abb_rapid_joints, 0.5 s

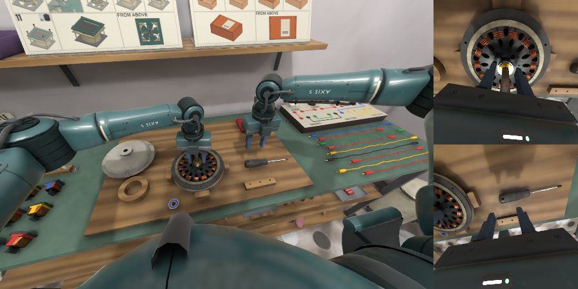R joints 106 51 -111 107 -83 79 -127, 445 -236 147, 0 0 -100, 0 -100 0, 45. L joints 85 9 -94 81 -94 84 -119, 467 -22 95, 0 0 -100, -21 -98 0, 40. Torso joints 386. Base. Camera 109 -18 517, 70 -16 -70, -22 -98 0
T_ROB_R: MoveAbsJ [105.8,51.3,-111.3,106.8,-82.7,78.9,-127.2], vmax, fine, tool0;
T_ROB_R: g_MoveTo 45.2;
T_ROB_L: MoveAbsJ [85.4,8.8,-94.3,81.0,-93.9,84.5,-119.2], vmax, fine, tool0;
T_ROB_L: g_MoveTo 40.1;
Set_torso [385.6];
Set_base [0.0,0.0,0.0];

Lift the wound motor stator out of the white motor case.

T_ROB_L: MoveAbsJ [86.6,8.9,-93.5,81.5,-92.9,85.7,-119.1], vmax, fine, tool0;
